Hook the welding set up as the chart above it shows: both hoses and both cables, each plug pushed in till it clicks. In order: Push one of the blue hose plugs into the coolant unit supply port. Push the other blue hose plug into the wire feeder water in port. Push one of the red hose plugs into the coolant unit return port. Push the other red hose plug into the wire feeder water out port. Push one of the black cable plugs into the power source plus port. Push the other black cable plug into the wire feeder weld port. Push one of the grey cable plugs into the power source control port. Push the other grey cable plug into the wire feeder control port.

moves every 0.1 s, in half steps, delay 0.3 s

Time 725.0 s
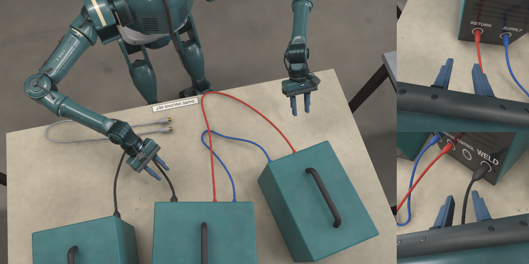C569 R463796331560568458443500418033e363752389 L584788381517573434403500475036e583750493

R468522606502460501500
R467524607502460501500
R468524606502462501500
R470530604500462500500
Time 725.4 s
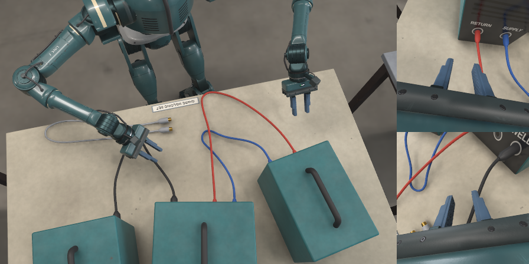C569 R457799350570568476468500405033e352753398 L584788381517573434403500475036e583750493

R476536596499464502500
R490546571501474503500
R504548540502486501500
R506534517
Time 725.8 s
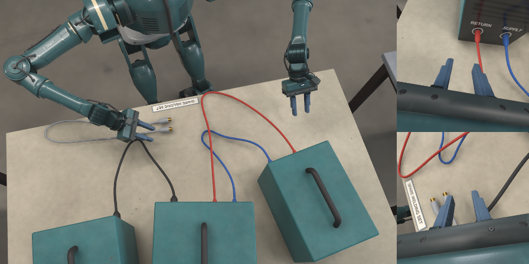C569 R450804372574567496494500400033e343752407 L584788381517573434403500475036e583750493

R502514505500498500500
hold
hold
R518514503500498504500e519502477
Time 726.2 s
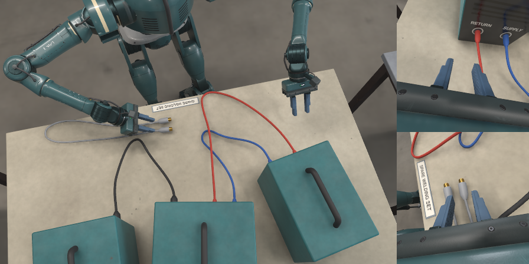C569 R450813382573568506507501400033e342753408 L584788381517573434403500475036e583750493

R537528504500496506500
R544536504500496506500
R535538505500498506500
R524536505
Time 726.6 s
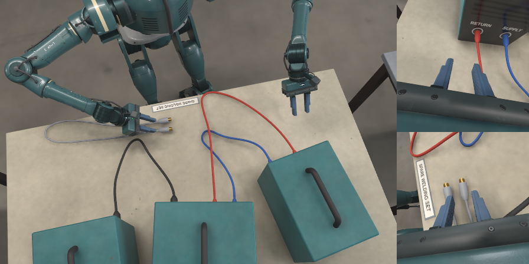C569 R452815383572569506508501400033e344754406 L584788381517573434403500475036e583750493

R516534502
R511530500
R508526501
R506516500
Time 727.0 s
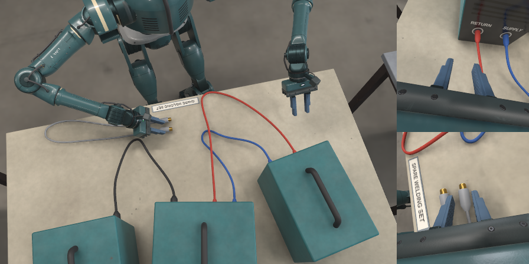C569 R459823383570571507510501400033e351757399 L584788381517573434403500475036e583750493

R502506501
hold
R500500500500500500467
R500500500
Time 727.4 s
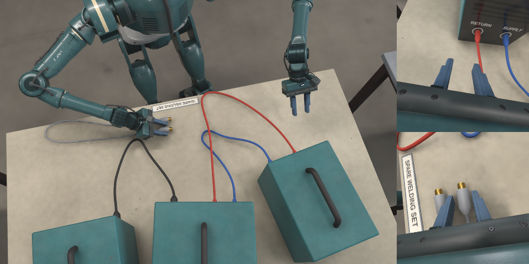C569 R460827383570571507510501400033e354760397 L584788381517573434403500475036e583750493

hold
hold
hold
hold
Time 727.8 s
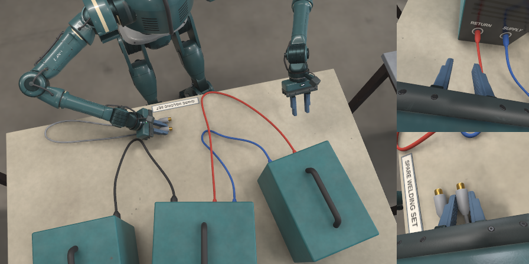C569 R460827383570571507510501400021e354760397 L584788381517573434403500475036e583750493

R492472499
R484442498
R480416497
R479408498500500500500
R478400496
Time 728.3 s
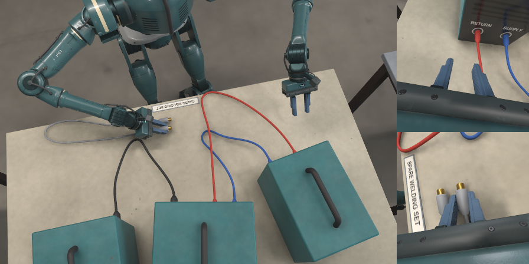C569 R459823383570571507510500400020e353759398 L584788381517573434403500475036e583750493

R474394494500502500500
R465396491500508500500
R454406486500516500500
R441420480502526501500
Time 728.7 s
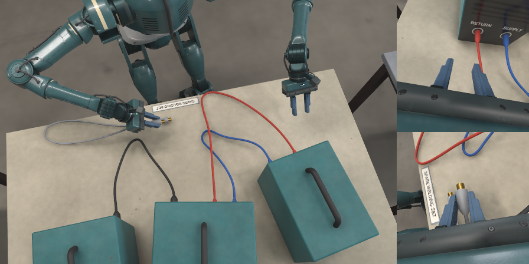C569 R454801382570571506509500400020e345751405 L584788381517573434403500475036e583750493

R434440472501534503500
R430460458501538503500
R432478448501538503500
R434490438501538503500
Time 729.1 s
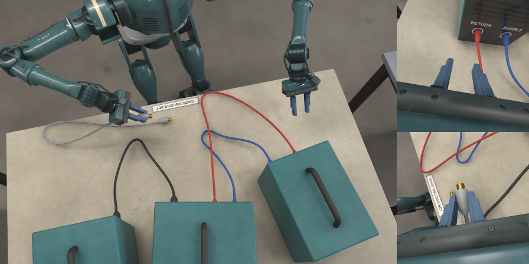C569 R444785379569572497495500400020e339748413 L584788381517573434403500475036e583750493

R436498432500538504500
R436502426500538504500e492502514
R438504422499538502500e496504505
R437506418499538502500e501502498
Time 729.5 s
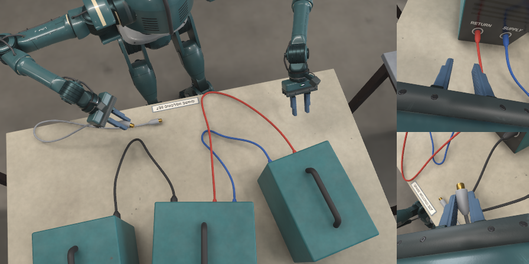C569 R430781368565573479468501405020e333746423 L584788381517573434403500475036e583750493

R439508419501538503500e501500492
R438510416501538503500e506502485
R438512416501538503500
R438512416501538503500
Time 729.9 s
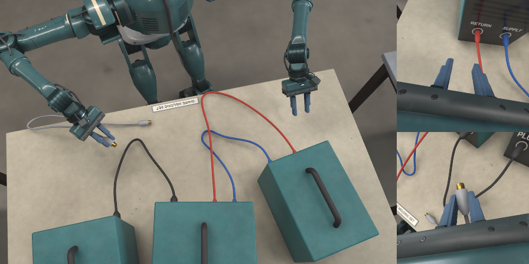C569 R417782351555574462443500418020e332746425 L584788381517573434403500475036e583750493

R439512414501538503500
R439512414501538503500
R439514414501538503500
R439518414501538503500
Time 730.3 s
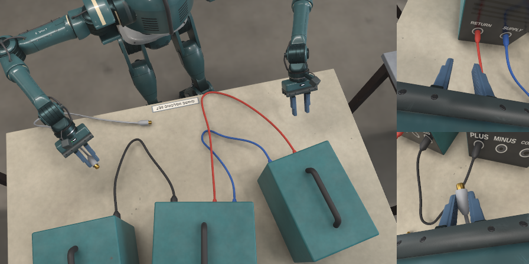C569 R404784333542576450423501436020e334746421 L584788381517573434403500475036e583750493

R444524416501536503500
R453534417501532503500
R463542424501526503500
R477552433501518503500e537508454
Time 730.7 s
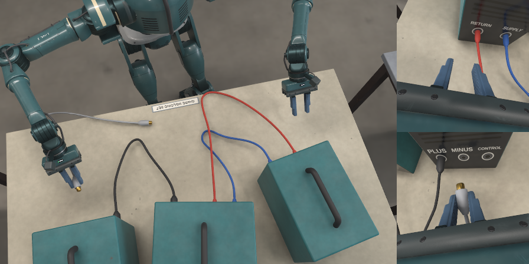C569 R392788315526577442409500459020e338747414 L584788381517573434403500475036e583750493

R486556443500512500500
R496556449500508500500
R501558458
R507554464499502502500
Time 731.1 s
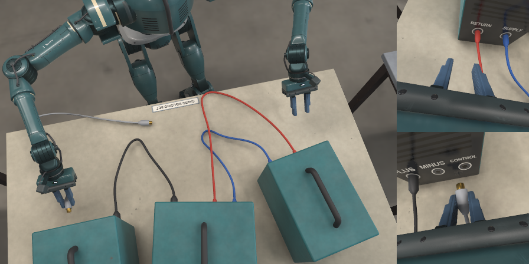C569 R384798298515578439403500476020e347750402 L584788381517573434403500475036e583750493

R506550472
R505530482
hold
hold
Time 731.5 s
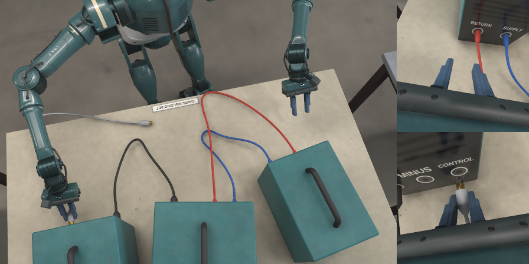C569 R385809291513578439402500478020e353753396 L584788381517573434403500475036e583750493

R501500503
hold
R501502498
R501502485501500498500
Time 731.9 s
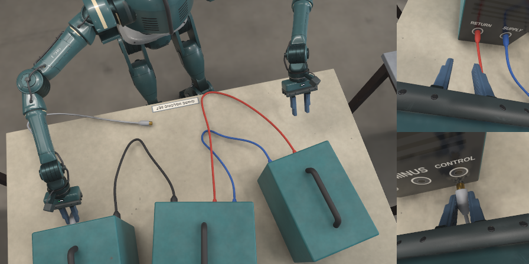C569 R385811290513578439402499478020e356755395 L584788381517573434403500475036e583750493

R504504474
R504504474
R505502482500502500500
R502500488
R502500488
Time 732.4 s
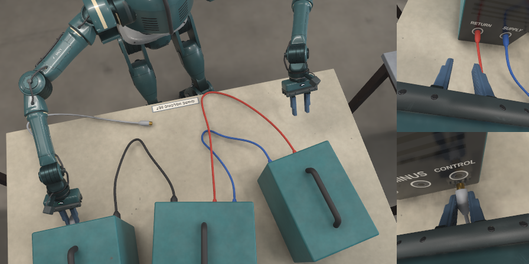C569 R386812287514578439402500478020e358756393 L584788381517573434403500475036e583750493

R503500486
R503500486
hold
R502502494500500500500
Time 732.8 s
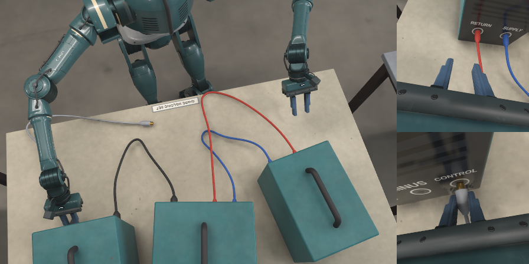C569 R386812284514578439402501479020e362756390 L584788381517573434403500475036e583750493

hold
hold
R502502490
R504502484
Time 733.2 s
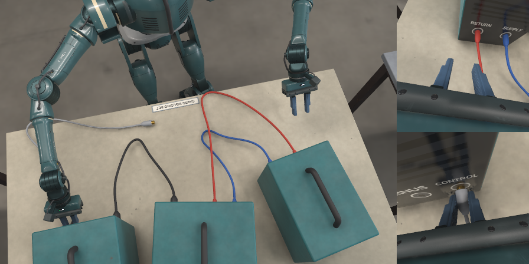C569 R387812282514578439402500479020e364757389 L584788381517573434403500475036e583750493

R504502478
R506502474
R504502478
hold
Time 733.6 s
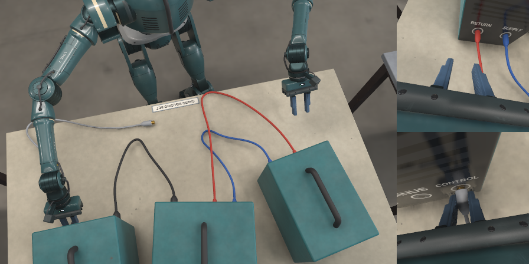C569 R387812282514579440402501478020e366757388 L584788382517573434403500475036e583750493

R502502488
R500502496
R500502500
R501502503
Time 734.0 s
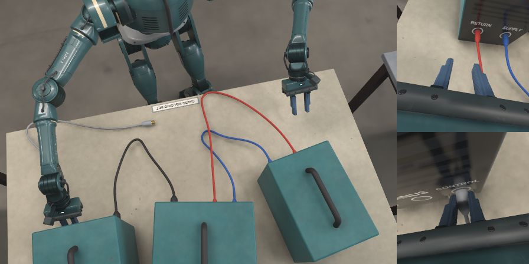C569 R387812281514580441402501478020e369757387 L584788382517573434403500475036e583750493

R501502503
hold
hold
R501502503500500500515
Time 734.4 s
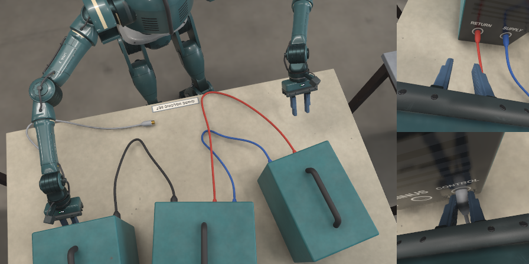C569 R387812281514578439402500479020e366757388 L584788381517573434403500475036e583750493

hold
hold
hold
hold
hold
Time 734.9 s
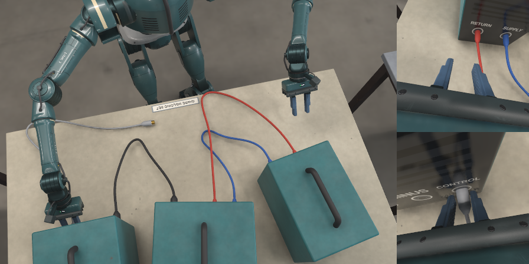C569 R387812281513578439402500479033e366757388 L584788381517573434403500475036e583750493

R497488507
R494464521
R497446535500496500500
R504440546500490500500
R518452552500480500500
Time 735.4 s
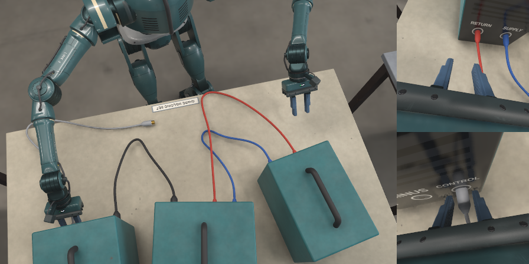C569 R387811282513578439402500479035e365757389 L584788381517573434403500475036e583750493

R535468559499470497500
R546482563499462497497
R548488564496460499500
R551488563496458499500
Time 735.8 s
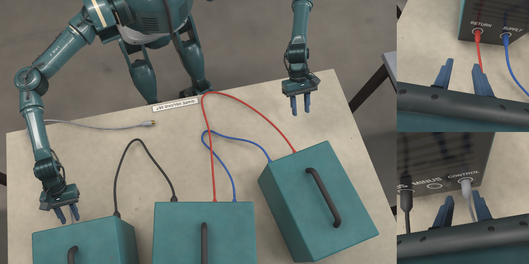C569 R388800291517578440404500472035e354752396 L584788381517573434403500475036e583750493

R550490564499458497500
R547492567499460497500
R547496574499460497500
R544498579499460497500
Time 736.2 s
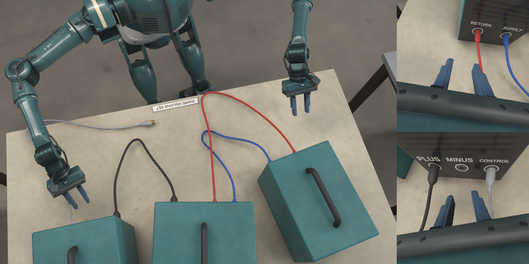C569 R397797304534576445415500447032e346750403 L584788381517573434403500475036e583750493

R544502586499458497500
R542506591499458497500
R540510597499458497500
R538514602500460496500
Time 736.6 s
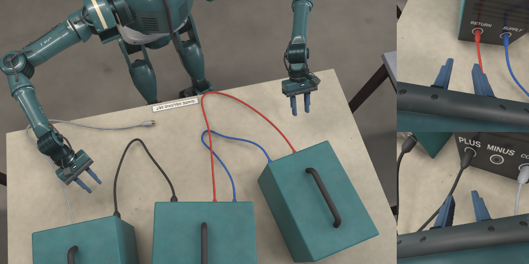C569 R407796319550575456434500425032e341749409 L584788381517573434403500475036e583750493

R536516606500460496500
R537520611500460496500
R535522614501460498500
R531524615501460498500e485496528
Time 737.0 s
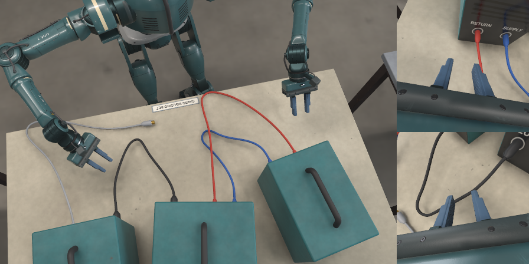C569 R415797340562573472459500409032e337747416 L584788381517573434403500475036e583750493

R530524617501460496500e487500527 Le498504499
R530528612501462496500
R531532604501466498500
R531542585501472498500
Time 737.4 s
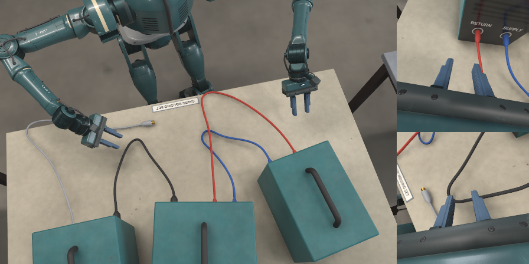C569 R422802364569572490486500401032e333745423 L584788381517573434403500475036e583750493

R529548554501482498500
R520540527
R511522511500496500500
hold
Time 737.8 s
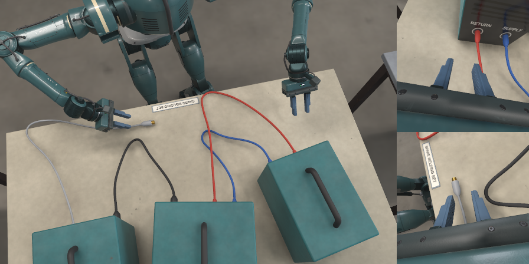C569 R428808385571570507510500401032e332745425 L584788381517573434403500475036e583750493

R500500500500500500500
hold
hold
R518512503501500503500
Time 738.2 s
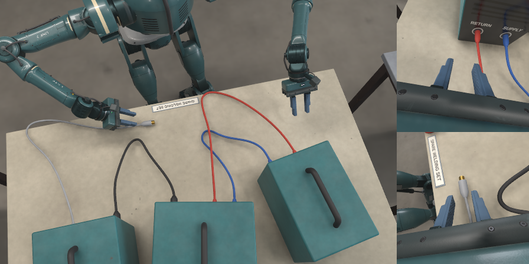C569 R431814389571570510515500401032e334747422 L584788381517573434403500475036e583750493

R539526504500498504500
R545534505
R539536504
R526534506499500502500e522514466
